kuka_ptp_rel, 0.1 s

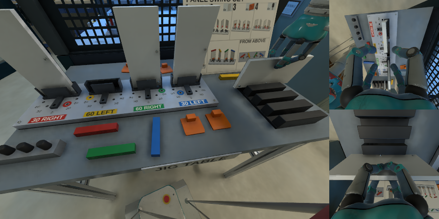R joints 31 96 -52 110 89 -66 -8, 344 -506 110, 0 0 -100, 84 55 0, 1, tips 0 -7 122, 7 0 123, 0 8 122, -7 0 122. L joints 99 43 -76 63 -76 99 70, 556 194 341, -5 -1 -100, 88 48 -5, 50, tips 0 32 123, 32 0 123, 0 -31 123, -32 0 123. Torso joints 496. Base. Head -21 49. Camera 150 -28 283, 62 -24 -75, -36 -93 0

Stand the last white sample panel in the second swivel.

R: PTP_REL {A1 1.84, A2 -0.11, A3 0.89, A4 -0.31, A5 1.88, A6 -3.87, A7 2.84}
R: GRIP(0.0)
L: PTP_REL {A1 0.74, A2 0.13, A3 0.71, A4 3.86, A5 -0.12, A6 0.01, A7 -2.58}
